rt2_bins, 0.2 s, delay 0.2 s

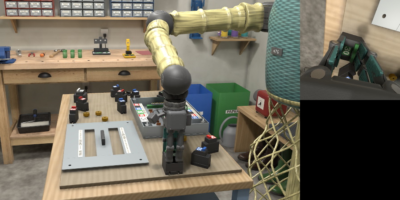R 702 198 72, 0 0 -100, -17 -99 0, 34. Base. Camera 1054 1020 528, -30 -90 -31, -95 31 2

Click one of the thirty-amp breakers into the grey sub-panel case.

0 128 128 145 128 128 128 201 128 128 128
